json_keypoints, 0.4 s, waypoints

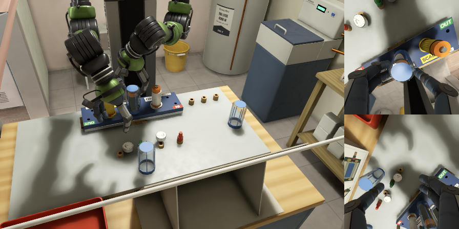R 633 -162 167, 1 0 -100, -75 -66 -1, 73, tips 0 -46 145, 12 45 147, -12 45 147. L 445 -78 146, 0 1 -100, -49 -87 -1, 47, tips 0 33 145, 12 -31 146, -12 -30 146. Base. Camera 1239 -172 722, -72 23 -66, 26 96 5
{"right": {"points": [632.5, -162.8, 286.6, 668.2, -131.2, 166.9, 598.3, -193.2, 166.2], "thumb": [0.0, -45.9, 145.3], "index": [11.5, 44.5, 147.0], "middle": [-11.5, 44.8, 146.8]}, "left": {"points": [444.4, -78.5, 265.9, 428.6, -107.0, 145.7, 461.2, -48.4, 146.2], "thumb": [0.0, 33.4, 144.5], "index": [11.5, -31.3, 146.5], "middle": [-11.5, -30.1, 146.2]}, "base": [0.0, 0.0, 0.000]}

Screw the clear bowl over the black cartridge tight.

{"right": {"points": [632.7, -162.6, 286.4, 668.6, -130.9, 166.8, 598.4, -193.3, 166.1], "thumb": [0.0, -45.8, 145.2], "index": [11.5, 44.9, 147.0], "middle": [-11.5, 45.2, 146.8]}, "left": {"points": [444.7, -77.9, 266.4, 430.3, -99.4, 146.4, 460.8, -56.8, 146.5], "thumb": [0.0, 15.4, 140.3], "index": [11.5, -17.9, 143.5], "middle": [-11.5, -18.5, 143.6]}}
